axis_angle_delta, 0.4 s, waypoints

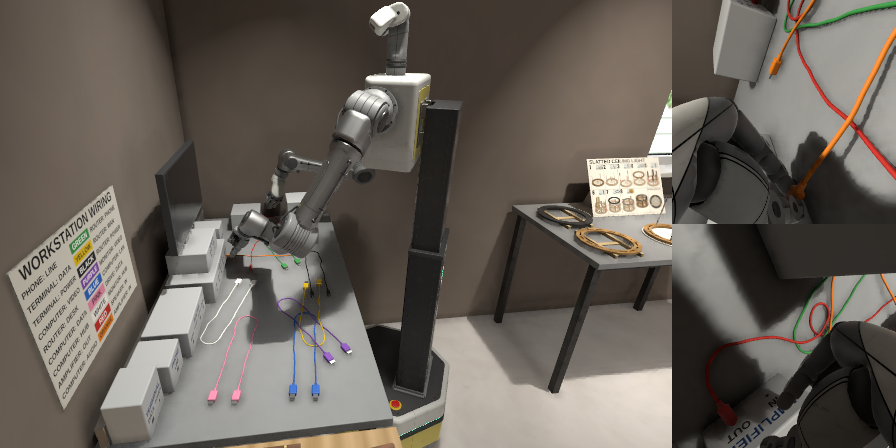R 643 -171 116, 71 -16 -68, -41 69 -59, 14, tips 15 29 134, 16 73 136, 7 47 80, -11 43 71. L 611 188 37, 51 27 -82, -47 88 0, 0, tips 17 -41 134, 17 -62 136, 7 -48 69, -11 -45 61. Base. Camera -208 1281 776, 30 -85 -42, -94 -34 1

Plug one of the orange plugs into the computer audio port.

right position: 0.0 0.0 0.0; rotation: 0.70 -0.71 -0.09 0.6; gripper: 1.5; thumb: 0.0 0.0 0.0; index: 0.0 -0.1 0.0; middle: 0.0 0.0 0.0; ring: 0.0 0.0 0.0
left position: 0.9 0.5 0.0; rotation: 0.64 -0.44 0.63 0.1; thumb: 0.3 -3.1 -1.5; index: 0.6 3.3 -1.7; middle: 0.0 0.0 0.0; ring: 0.0 -0.2 0.0
base: 0.0 0.0 0.0
